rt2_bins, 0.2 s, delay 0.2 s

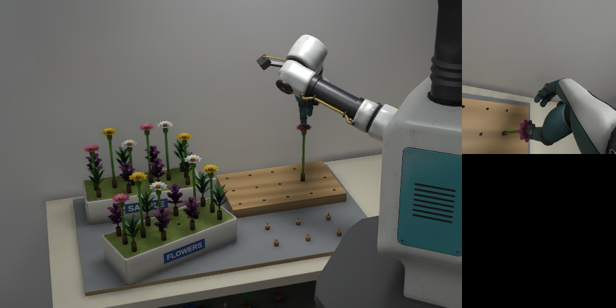R 442 -619 203, -2 0 -100, 26 -96 0, 44, tips 15 17 124, 24 76 125, 6 76 125, -10 40 66, -21 39 60. Base. Camera -162 1010 989, 40 -80 -46, -90 -43 -2

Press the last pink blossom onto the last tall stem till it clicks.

0 127 127 126 128 128 128 138 128 128 128 128 128 128 128 128 128 128 128 128 128 128 128 128 128 128
